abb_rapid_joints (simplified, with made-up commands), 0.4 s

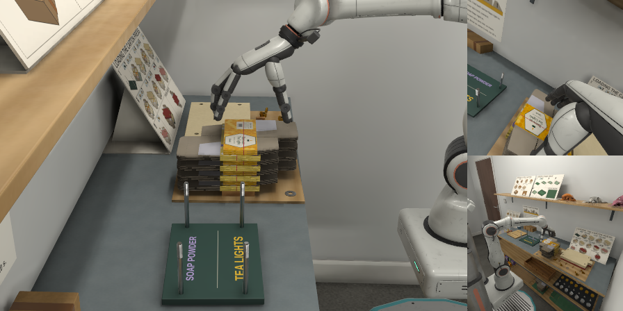R joints 19 -10 107 8 56 -41, 575 -72 195, 4 13 -99, 100 0 4, 136, tips 21 -17 175, 30 150 176, 6 150 177, -18 151 172, -40 148 145. Torso joints 296. Base. Camera 622 1372 759, 0 -91 -42, -100 0 1
MoveAbsJ [18.6,-9.6,107.2,8.4,56.3,-41.4], v10, fine, tool0;
g_MoveTo 136.3;
Set_thumb [21.2,-16.8,174.8];
Set_index [29.7,149.7,176.2];
Set_middle [5.6,149.9,177.3];
Set_ring [-17.8,150.9,172.0];
Set_little [-39.9,148.0,145.3];
Set_torso [295.8];
Set_base [0.0,0.0,0.0];

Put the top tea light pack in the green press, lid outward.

MoveAbsJ [18.6,-9.6,106.3,7.8,57.2,-41.2], v40, fine, tool0;
Set_thumb [21.4,-16.2,174.7];
Set_index [29.7,150.2,176.4];
Set_middle [5.6,149.7,177.3];
Set_ring [-17.8,150.9,172.1];
Set_little [-40.0,148.1,145.3];
Set_torso [272.4];
Set_base [-0.2,-0.1,0.0];
